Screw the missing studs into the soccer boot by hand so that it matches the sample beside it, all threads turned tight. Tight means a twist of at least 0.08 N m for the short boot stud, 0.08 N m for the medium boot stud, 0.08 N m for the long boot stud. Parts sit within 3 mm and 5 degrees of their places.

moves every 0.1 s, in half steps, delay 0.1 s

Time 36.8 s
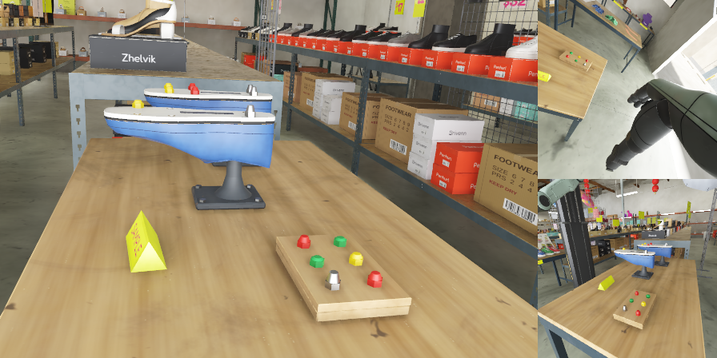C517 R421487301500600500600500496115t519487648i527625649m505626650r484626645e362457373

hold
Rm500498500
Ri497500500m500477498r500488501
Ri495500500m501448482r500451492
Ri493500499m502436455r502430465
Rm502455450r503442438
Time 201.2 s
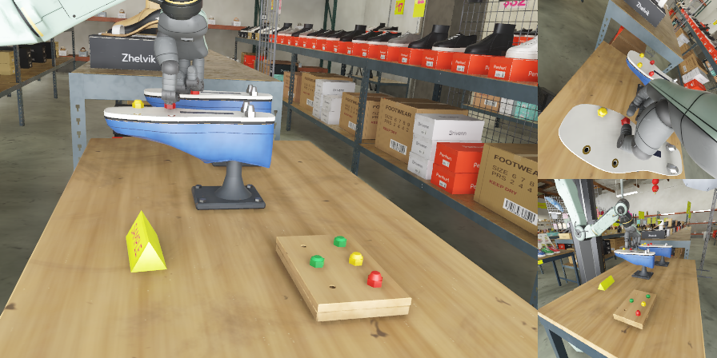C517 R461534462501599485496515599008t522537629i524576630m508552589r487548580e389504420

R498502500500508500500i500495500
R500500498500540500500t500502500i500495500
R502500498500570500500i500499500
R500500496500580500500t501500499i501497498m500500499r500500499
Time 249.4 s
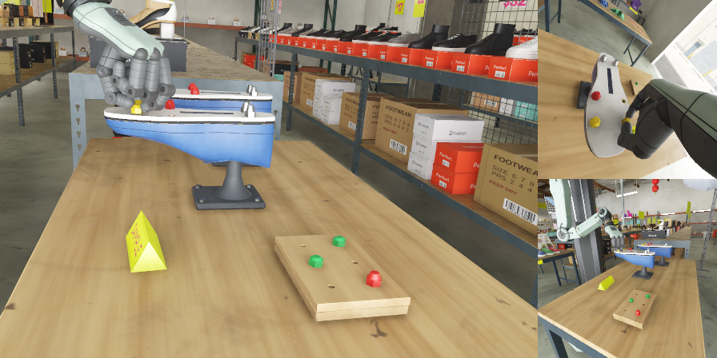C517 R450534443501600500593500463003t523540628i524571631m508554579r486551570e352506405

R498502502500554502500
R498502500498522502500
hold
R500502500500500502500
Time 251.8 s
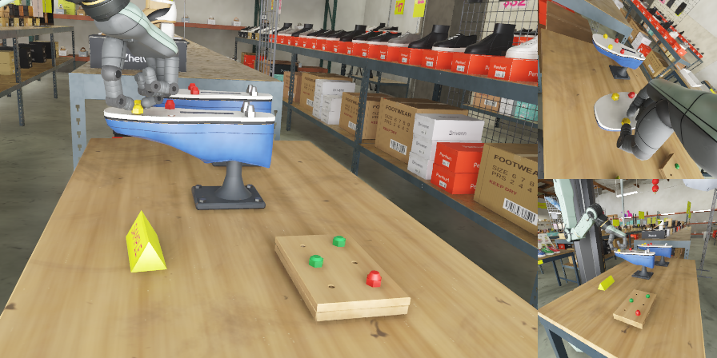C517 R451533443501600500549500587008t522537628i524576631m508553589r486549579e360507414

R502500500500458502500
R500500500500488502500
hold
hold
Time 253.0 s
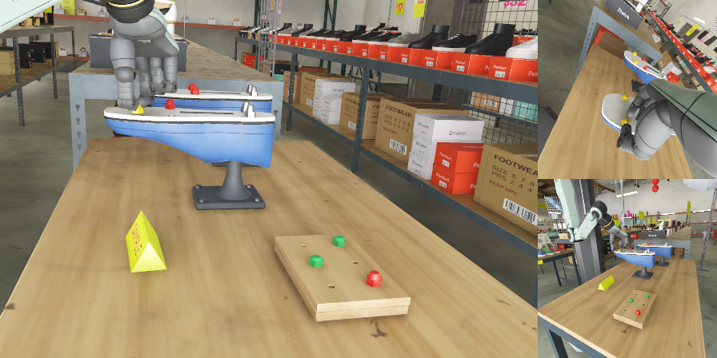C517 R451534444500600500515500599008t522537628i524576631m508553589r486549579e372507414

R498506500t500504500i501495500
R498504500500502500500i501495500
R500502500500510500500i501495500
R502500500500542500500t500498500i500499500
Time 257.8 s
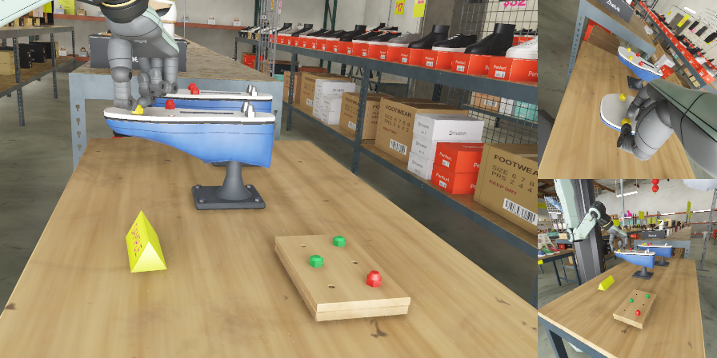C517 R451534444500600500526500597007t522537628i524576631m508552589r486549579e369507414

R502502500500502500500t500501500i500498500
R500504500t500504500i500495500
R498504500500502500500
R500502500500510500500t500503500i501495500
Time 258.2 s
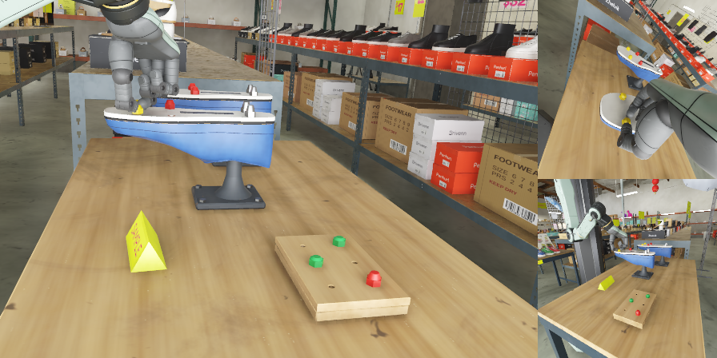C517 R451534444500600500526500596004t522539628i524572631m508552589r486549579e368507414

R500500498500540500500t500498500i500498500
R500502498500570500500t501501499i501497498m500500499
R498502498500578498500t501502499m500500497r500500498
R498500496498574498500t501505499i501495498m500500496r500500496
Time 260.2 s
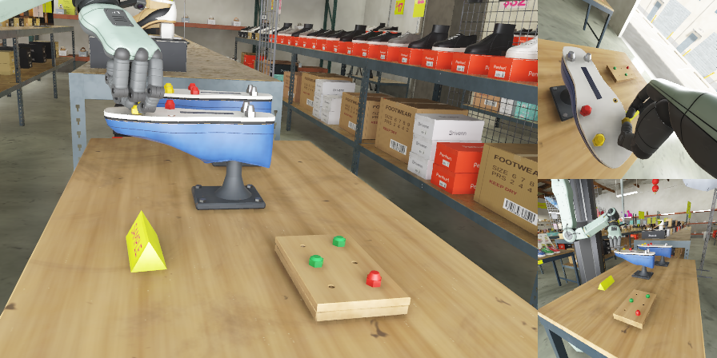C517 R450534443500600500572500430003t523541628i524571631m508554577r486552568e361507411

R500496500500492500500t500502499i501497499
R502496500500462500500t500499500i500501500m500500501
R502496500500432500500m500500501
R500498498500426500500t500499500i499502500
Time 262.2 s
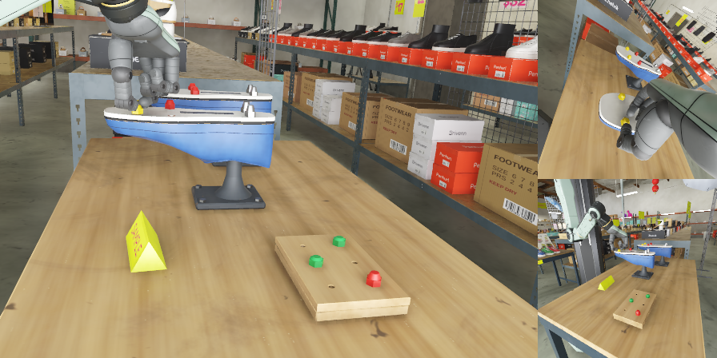C517 R452534443501600500526500597008t523537628i524576630m508553589r486549580e368507414

hold
hold
hold
R500504500500502502500t500503500i500497500
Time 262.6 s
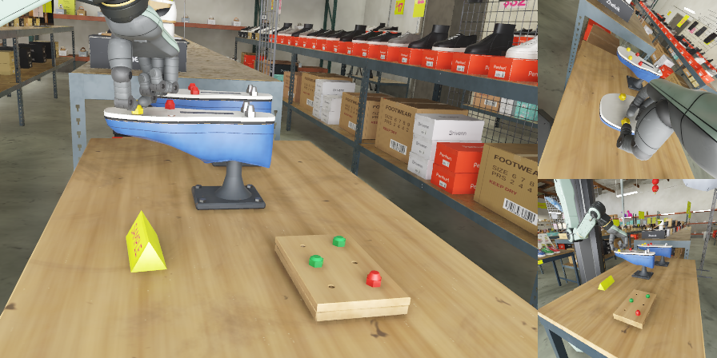C517 R452534443500600500526500597008t523537628i524576630m508553589r486549580e368507414

R498506500t500504500i500495500
R498506500500502500500
R500502500500510500500i501495500
R500500500500540500500t500498500i500499500
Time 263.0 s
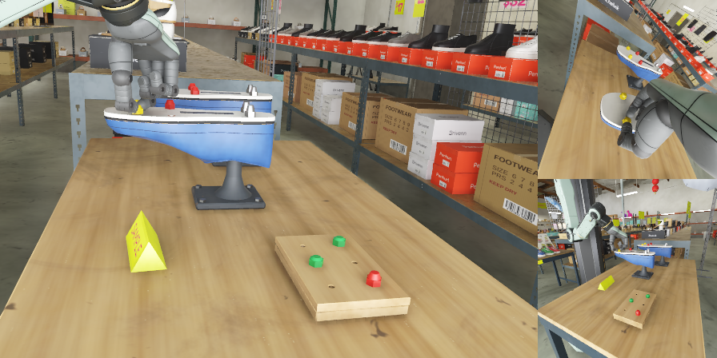C517 R451535443500600500528500596003t522540628i524572631m508553589r486549580e368507414

R500502498498570500500t500501499i500497498m500500499r500500499
R498502498498578500500m500500497r500500497
R496500498500574498500t501504499i501496498m500500496r500500496
R498500496500568498500t501504499i501495498m500500496
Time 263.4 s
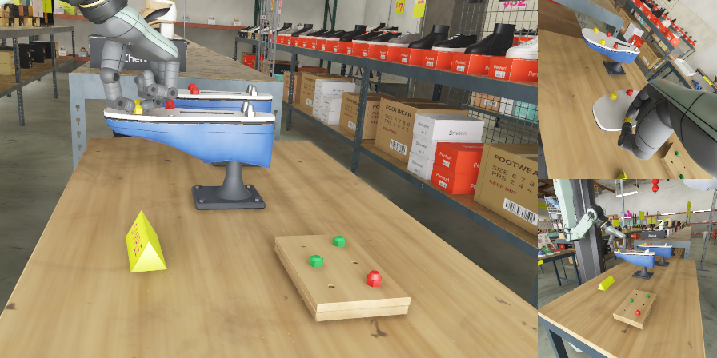C517 R451535443499600499570501571003t522540628i524571630m508553587r486549578e356507414

R498500498500562498500t501505499i501494498m500500496r500500497
R498500498500558498500m500500496r500501497
R498500498500556498500t501506498i501493497m500500496r500501497
R498502498498554498500t501507497i502492496r500501497
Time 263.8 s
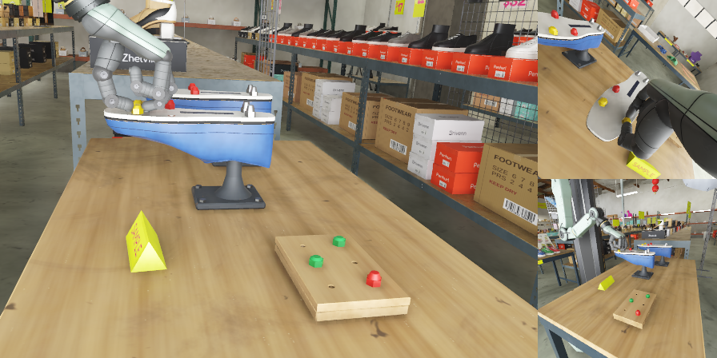C517 R451534443499600500595501531002t523541628i524571631m508553582r486549573e346505410

R498502500498552500500i502491496m500500498r500501497
R498502500500554500500
R498502500500556500500t500508497i501490495m500501498r500501498
R496502500500562500500
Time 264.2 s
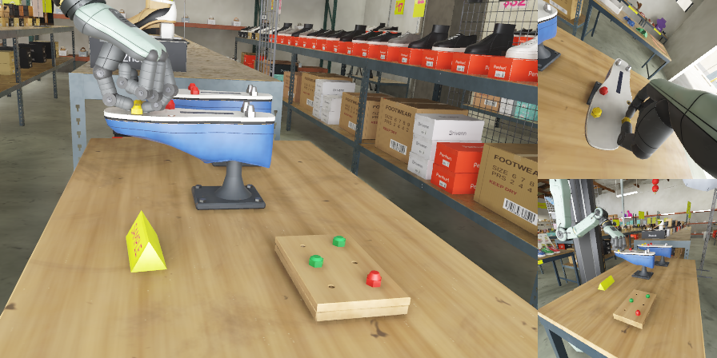C517 R451534442500600500599500490002t523540628i525571631m508553580r486550570e346505405

R496502500500566500500t500510496i502489494m500501498r500501498
R498502500498572502500
R498502500498574502500
R498502502500548502500t500509496m500500498r500500499
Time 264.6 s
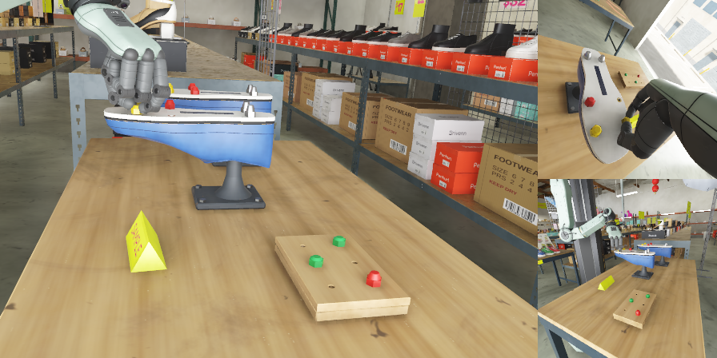C517 R450534442500600500581500441003t523541628i525571631m508554577r486552568e356507407

R500502500500516502500
hold
hold
R500498500t500505498i501494497
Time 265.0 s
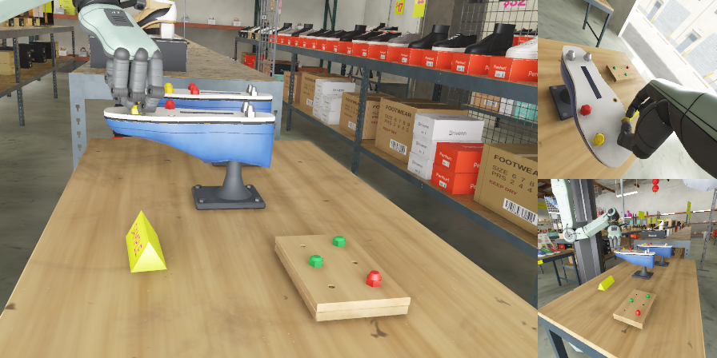C517 R450534442500600500571500430003t523541628i525571631m508554576r486551567e362507411

R500496500500492500500t499500500i500499500
R502496500500464500500t500499500i500501500
R502498500502434500500
R500500498502426500500t501498500i500502500
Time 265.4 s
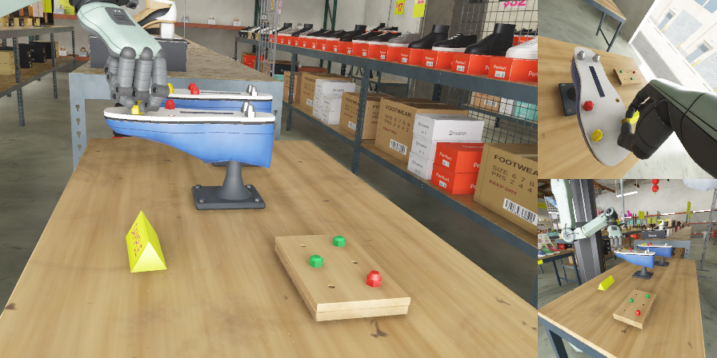C517 R450534443499600499584500445004t523540628i525571631m508554576r486551567e359507409

R502498498502430500500t500498500i500502500
R502500500502436498500t500497500i500503500
R502500502502440498500t500499500m500500501r500500501
R502500502500442498500t499499500i499503499m500499506r500498506
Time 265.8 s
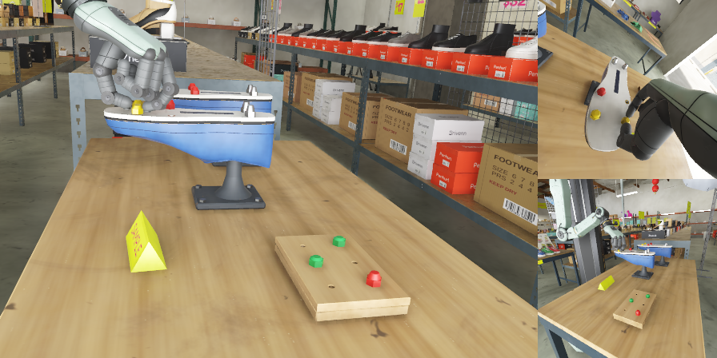C517 R450534442499600500600501494008t523537628i525574631m508554576r486551567e348505405

R502498500500446498500i499501499m500499507r500497508
R502498500502446500500m500500507r500497508
R502500500502446500500m500500507r500499506
R502500502502444500500m500499506r500500504
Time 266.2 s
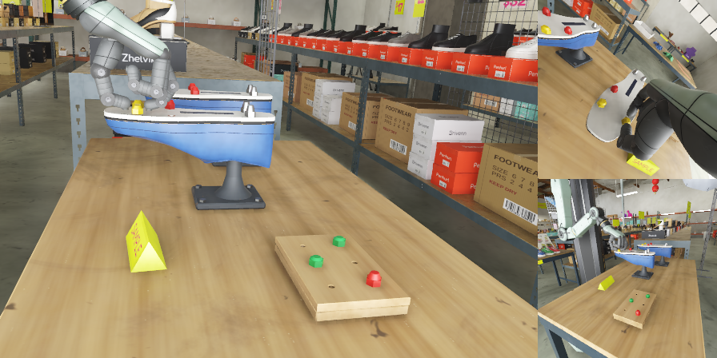C517 R451534443499600499593501536008t522537628i524576630m508553584r486548576e346505409

R502500502500440500500m500499504
R502500500500434500500m500500502
R502500502500430502500r500500501
R502500502500422502500
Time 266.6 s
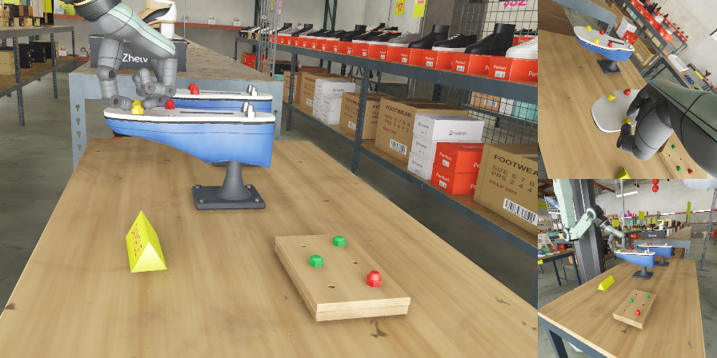C517 R451534443500600499566500575008t522537628i524576630m508552589r486548579e353506413

R502500502500416502500
R502500500502442502500
R500500500500478502500
hold
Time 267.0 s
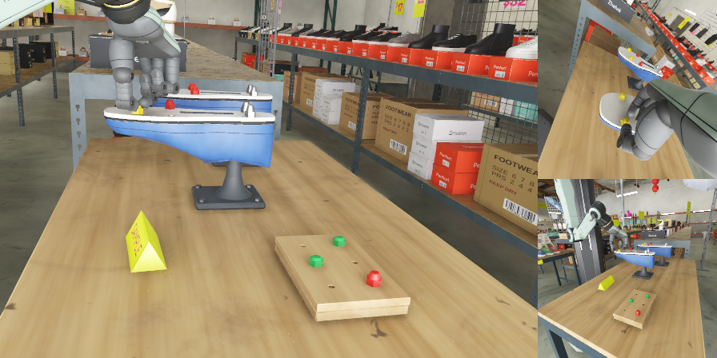C517 R452534443500600500523500597008t522537628i524576630m508553589r486548580e369507414

hold
hold
hold
R502504500t500502500i500497500
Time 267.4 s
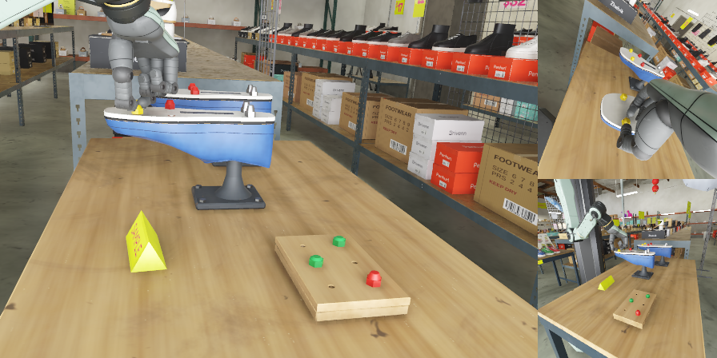C517 R451534443500600500522500597008t522537628i524576630m508553589r486548580e370507414

R500506500502502500500t500504500i501495500
R498504500502504500500
R498502500500510500500i501495500
R500500500498540500500t500497500i499500500
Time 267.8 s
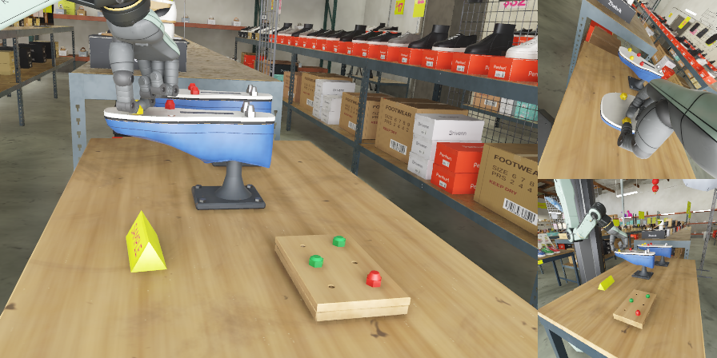C517 R451535443500600500525500597003t522540628i525572631m508553589r486548580e369507414

R500500498498572500500t500501499i500497498m500500499r500500499
R498500498500578500500m500500497r500500497
R496500496500574498500t501504499i501496499m500500496r500500496
R498500496500568498500t501504499m500500496r500500496
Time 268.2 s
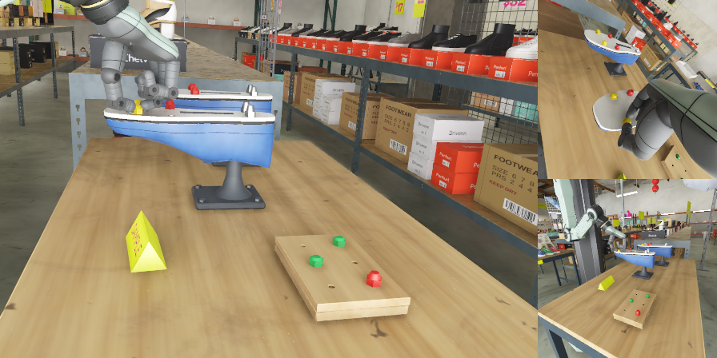C517 R451535443499600500568501573004t522539628i524571630m508553587r486548578e357507414

R498500498500562498500t501505499i501494498m500500496r500500497
R498502498500558498500t501505498i501493497m500500496r500501497
R498502498498556500500t501506498i501493497
R498502500498556500500t501507497i501492496m500500498r500501498
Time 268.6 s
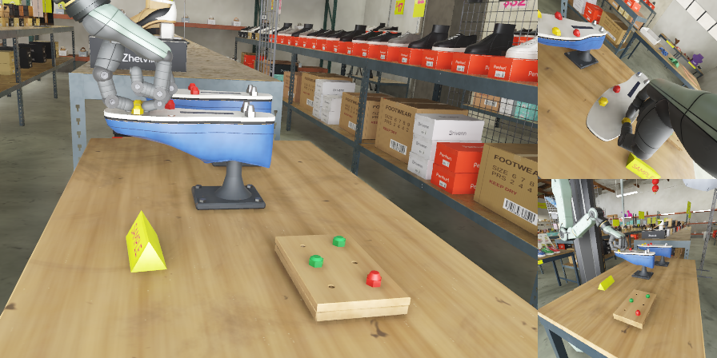C517 R451535443499600500594500534003t522540628i524571631m508553582r486549573e346505410

R498502500500554498500m500500498r500501498
R496502500500554500500t501508497i502491496r500501497
R496502500498556500500m500501498
R498502500498560500500t501509497i502489495m500501498r500501498
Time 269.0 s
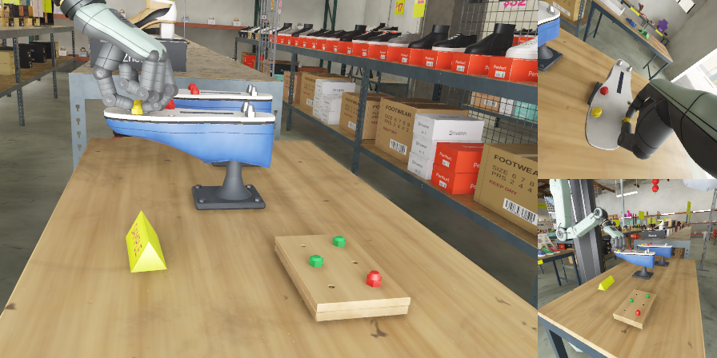C517 R451534442500600500600500492003t523540628i524571631m508553580r486550571e346505405

R498502502500564502500
R498502502500570502500t501510496i502489494m500500498r500501498
R498502502498574502500
R498502502498554502500
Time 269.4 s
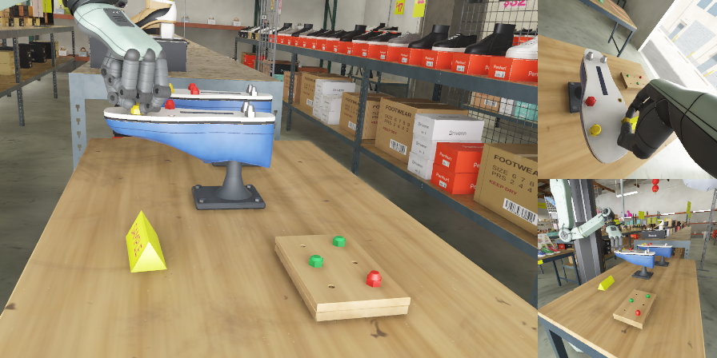C517 R450534442500600501583500444003t523540629i524570631m508554577r486551568e356506407

R500502502498522502500
hold
R500502502500500502500
hold
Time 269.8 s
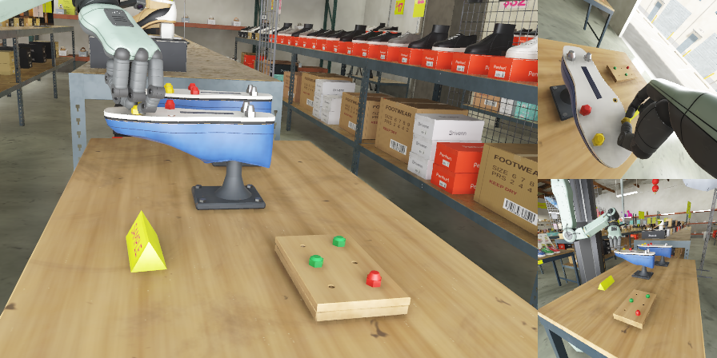C517 R450534442500600500572500430003t523540628i525571631m508554577r486552568e362507411

R500502502500500500500t500508496i501490494m500500499
R500500502t500504499i500495498
R500498500500496500500t500499500i501500500m500500501
R500496500500472502500i501501500m500500501
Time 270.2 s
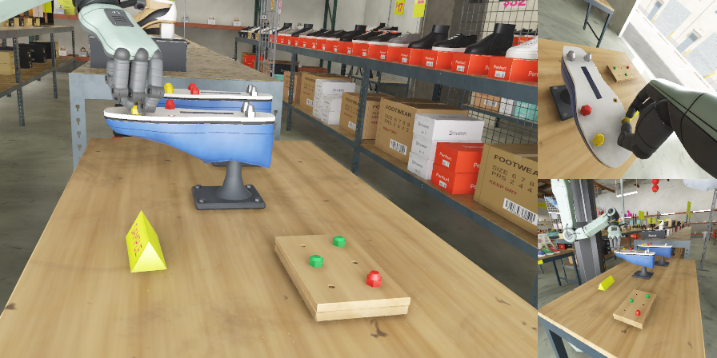C517 R450534443500600500572500430003t523540629i524571632m508554576r486552568e362507411

R502498500500440502500
R502500498500426500500t500498500i500502500
R500500498502428498500t500496500i499504500m500500502r500499502
R500500500502434498500t500497500i499505500m500499503r500499503
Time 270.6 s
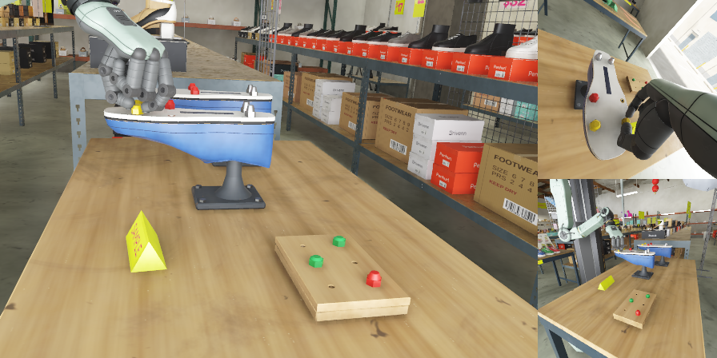C517 R450534442499600499595501468005t523539628i525572632m508554577r486552568e354506406

R502500500502440498500t500499500i499503499m500499506r500498506
R504500502502442498500m500500507r500499506
R502500500500444500500m500500507r500499506
R502498500500444500500m499500506r500499505
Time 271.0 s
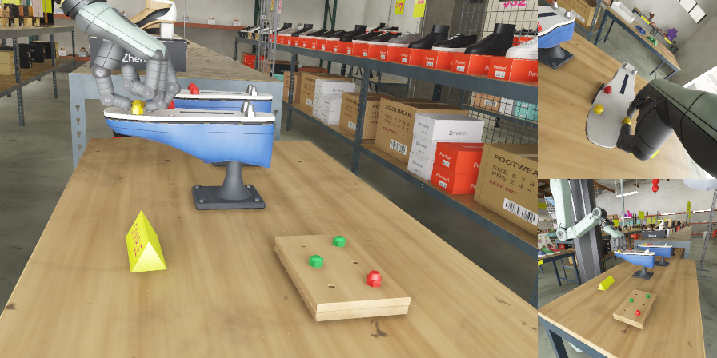C517 R451534443499600500599501514009t523537628i524576631m508553584r486549575e346505406

R502498502502444500500r500499504
R502500502502442500500
R502502500502438500500m500500501
R502500500500434500500
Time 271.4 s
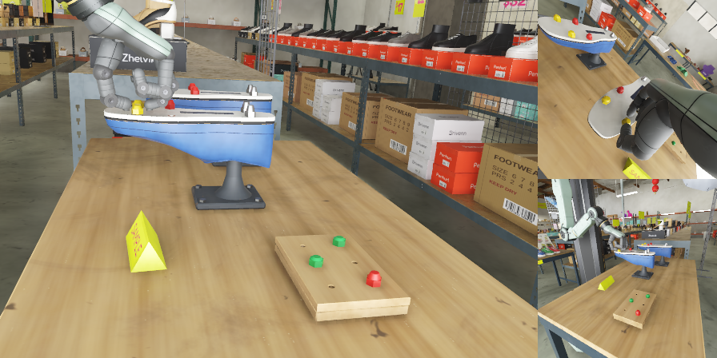C517 R451534443499600500583501555009t523537628i524576631m508553589r486548579e348506411

R500500502500430500500
R502500502500424502500i500499500
R502500502500416502500
R500500502500418502500
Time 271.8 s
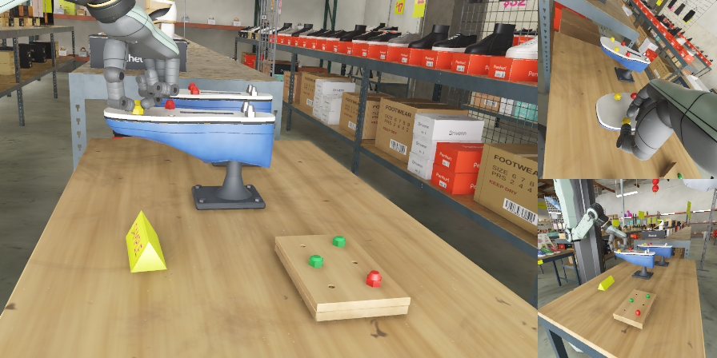C517 R451534444500600500541500591008t523537628i524576631m508552589r486548579e361507414

R500500500500450502500
R500500500500484502500
R498500500500498502500
hold
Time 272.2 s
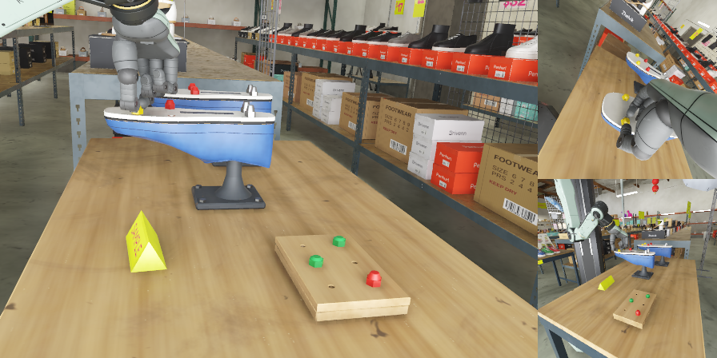C517 R452534444500600500511500599008t523537628i524576631m508552589r486548579e373507414

Rt500501500i500498500
R500504500t499504500i500495500
R498504502500502500500
R498502502500504500500t500503500i501495500
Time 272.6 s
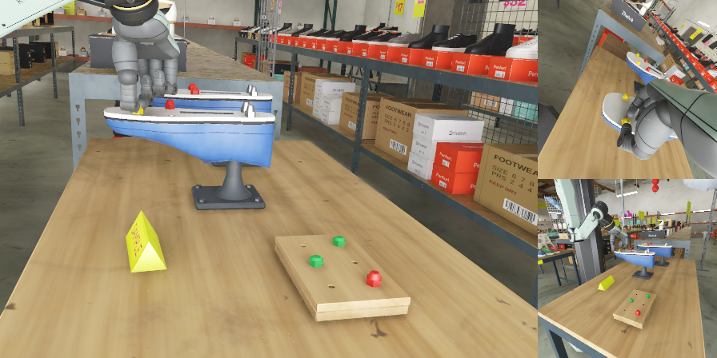C517 R452534444500600500511500599004t522539628i524573631m508552589r486548579e373507414

R498500500500512500500t501497500i501495500
R498502498500546500500i500498500
R498502496498578500500t501503498i501497497m500500499r500500499
R498500496498584500500t500505498i500496497m500500497r500500497
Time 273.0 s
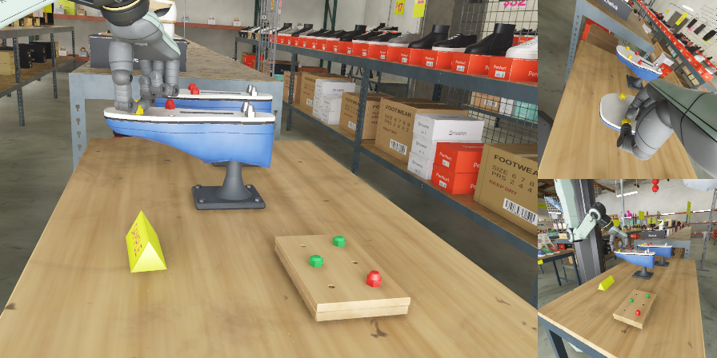C517 R451535444499600500535500594005t523537629i524570631m508552589r486548579e368507414

R498500496500578498500t500506498i501495497m500500496r500500496
R498500496500570498500i501493497m500500496
R498500496500566498500m500500496r500500497
R496500498500562498500t500505498i501492496m500500496r500501497
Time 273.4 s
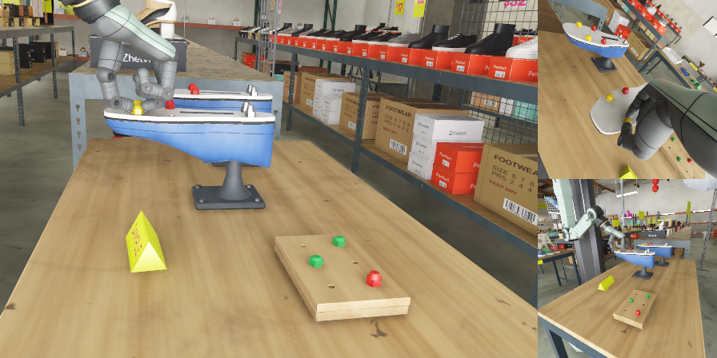C517 R451535443499600500581501559003t522540628i524571631m508553585r486548575e351506413

R496500498498560498500t500506498i501491495m500500496r500501497
R496500498498558500500i502491495m500500497r500501497
R496500498500556500500t501507498i502490495m500501497r500501497
R496500498500556498500t501507497i502489494m500501497
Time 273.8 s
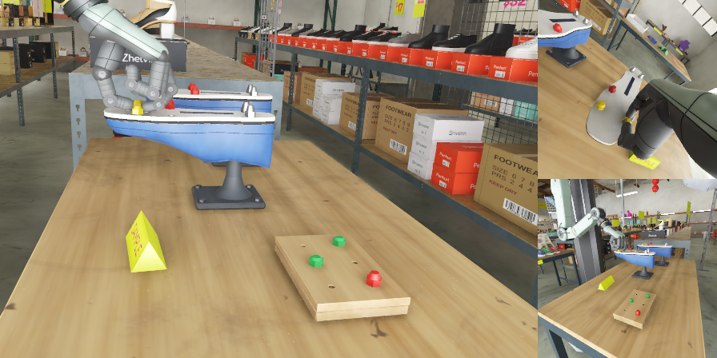C517 R451535443499600500598501518003t523540628i524571631m508553580r486550571e345505408

R496500498498556498500t501508497r500501498
R496500498498560500500m500500498r500501498
R496500500500566500500
R496500500500570500500
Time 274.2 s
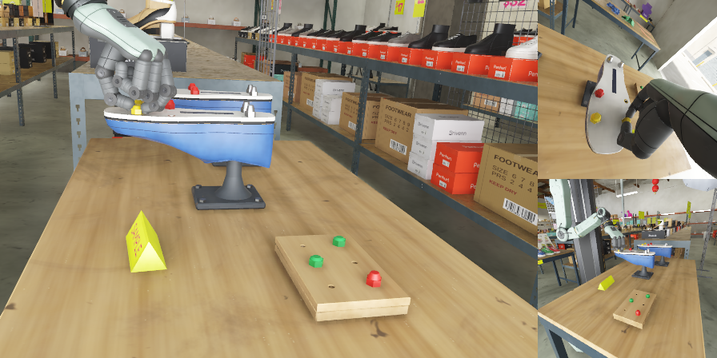C517 R450535443500600500596500473002t524541628i524571632m508554577r486551569e349505405

R496500500498576502500
R496500500498562502500t499507497i503488493m500501499r500501499
R498500500500530500500
R498500500
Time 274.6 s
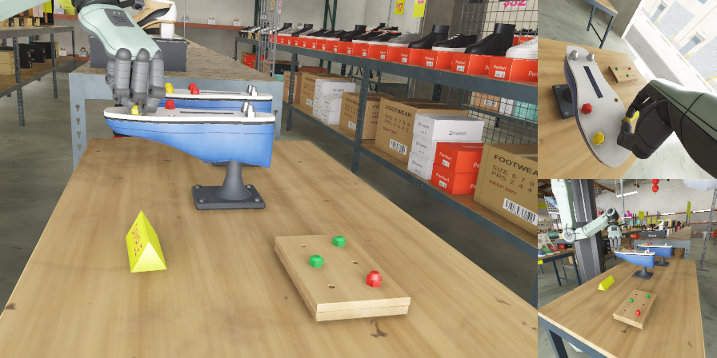C517 R450535443500600500572500431003t524541628i525571632m508554576r486552568e361507410

hold
hold
R500498502t499504499i500494497
R500496502500492500500t501500500i499500500
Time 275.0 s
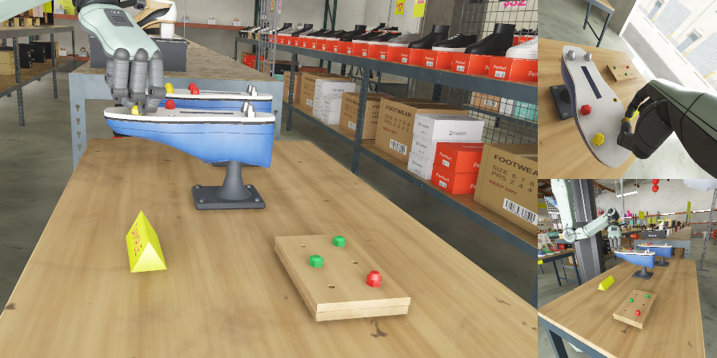C517 R450534442500600500572500430003t524541628i526571632m508554576r486552567e362507411

R500496500500462500500t500499500i500501500
R502498500500432500500
R502498498500424500500t500498500i501501500
R502498500502428498500t500498500i500502500
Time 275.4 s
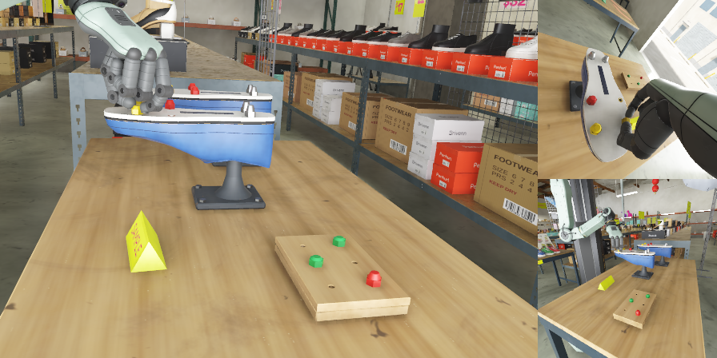C517 R450534442499600499591501458004t524540628i525572632m508554576r486552567e356506407

R502498502502436498500t500497500i500503500
R502500502502440498500t500498500i500503499
R502500500502444498500t500499500m500500501r500499501
R502498500502446498500t499500500i499501499m500499506r500498506
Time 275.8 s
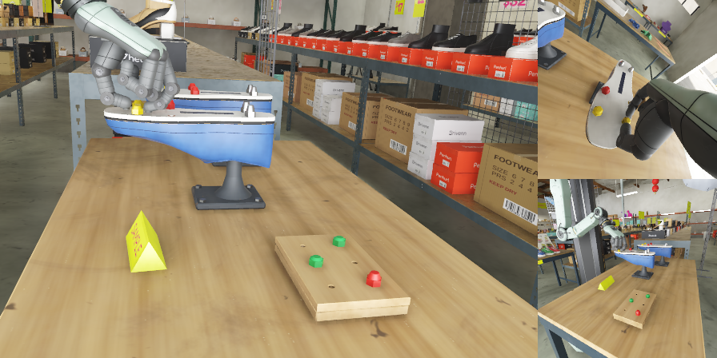C517 R450534443499600500600501506009t524537628i526575631m508554576r486552567e347505406

R502498500502446498500m500498509r500497508
R502498500500446500500t499500501i499500500m500498509r500497508
R504500502500444500500i499500500m500500507r500499506
R502500502502442500500r500500504
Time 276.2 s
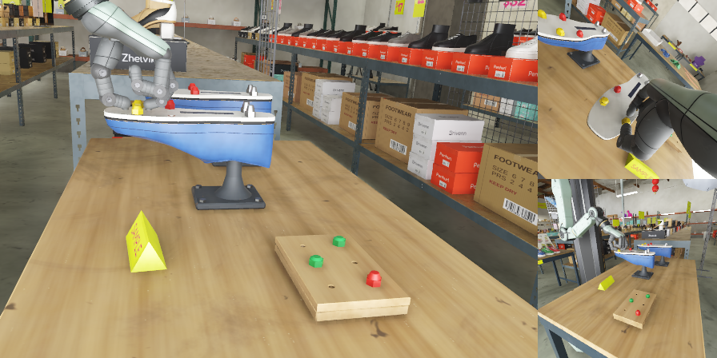C517 R451534443500600499589501546008t523537628i524576631m508552586r486548576e346505410

R502500500502436500500m500500503
R502500500500428500500
R502500502500422502500
R500500502500422502500
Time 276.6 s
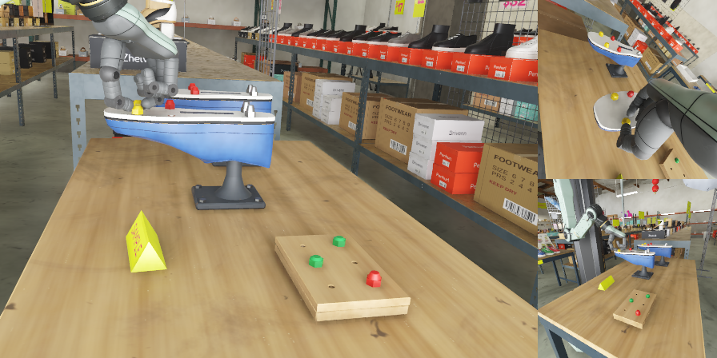C517 R451534443500600500554500584008t523537629i524576631m508552589r486549579e356507414

R500500500500450502500
R500500500500484502500
hold
hold
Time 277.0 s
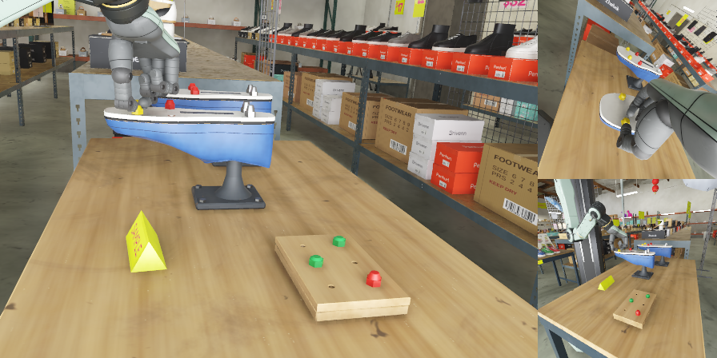C517 R451534443500600500527500596008t523537629i524576631m508552589r486549579e368507414

hold
R502504500t500501500i500498500
R502508500500502500500t499504500i500495500
hold
